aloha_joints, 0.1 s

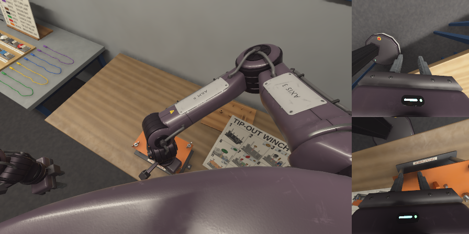R joints 78 9 -114 113 -70 -20 60, 265 2 975, -1 0 -100, 74 67 0, 38. L joints 94 92 -132 114 -54 -15 -144, 287 418 961, 0 0 -100, 95 32 0, 41. Torso joints 920. Base. Head -10 60. Camera 119 -9 1614, 49 -9 -87, -17 -98 0
[1.644, 1.613, -2.305, 1.993, -0.951, -0.256, -2.520, 0.38, 1.363, 0.161, -1.985, 1.966, -1.225, -0.356, 1.049, 0.35, 0.920, 0.000, 0.000, 0.000, -0.174, 1.047]

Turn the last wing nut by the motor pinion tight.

[1.645, 1.611, -2.305, 1.995, -0.952, -0.257, -2.517, 0.38, 1.387, 0.221, -1.995, 1.963, -1.198, -0.337, 0.937, 0.34, 0.920, 0.000, 0.000, 0.000, -0.174, 1.047]
